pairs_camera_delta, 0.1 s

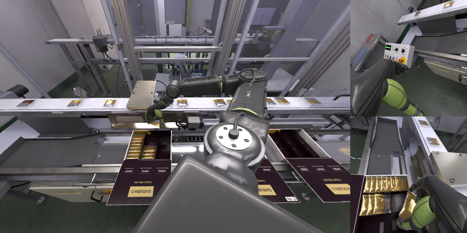R -110 40 625, -4 91 40, -87 -23 44, 45, tips 15 6 124, 15 88 125, 6 44 69, -10 40 61, -21 39 56. L -497 225 153, 0 71 71, 83 40 -40, 96, tips 15 12 123, 21 -106 124, 4 -106 125, -13 -107 122, -28 -104 102. Base. Head -56 45. Camera 627, 0 -71 -71

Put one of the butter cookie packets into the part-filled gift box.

R: position x=-29 y=+40 z=-4 rotation rx=-6.1 ry=-15.2 rz=-7.5 grip=-15 thumb thumb_x=+0 thumb_y=+4 thumb_z=+0 index index_x=+0 index_y=-4 index_z=+0 middle middle_x=+0 middle_y=+0 middle_z=+0 ring ring_x=+0 ring_y=+0 ring_z=+0 little little_x=+1 little_y=-1 little_z=+1 | L: position x=-1 y=+0 z=+0 | head pan=+0.2 tilt=+0.0
